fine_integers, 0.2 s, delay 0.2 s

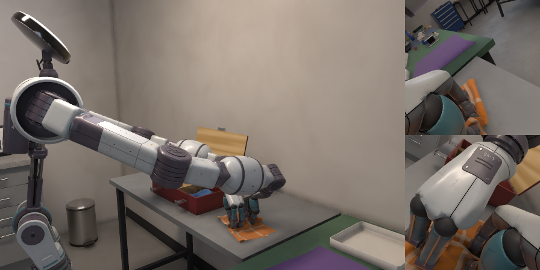R 750 -387 860, -1 1 -100, 10 99 1, 0, tips 22 49 151, 30 69 153, 6 70 153. L 664 -377 859, 0 1 -100, 10 99 1, 1, tips 22 -49 151, 30 -69 153, 6 -71 153. Base. Camera -75 -1516 1493, 46 87 -18, 88 -47 -3
74991,-38730,85980,-1607,-31241,-101,0,2239,4940,15074,2995,6863,15299,608,7032,15292,66362,-37655,85906,1611,31330,88,73,2216,-4890,15054,3015,-6932,15270,569,-7073,15269,0,0,0

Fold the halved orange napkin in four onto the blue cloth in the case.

74996,-38731,85752,-1611,-31236,-92,684,2184,4458,15249,2953,7112,15396,608,7124,15395,66322,-37663,85700,1613,31341,99,745,2174,-4516,15192,2945,-7128,15385,567,-7124,15384,12,8,-1
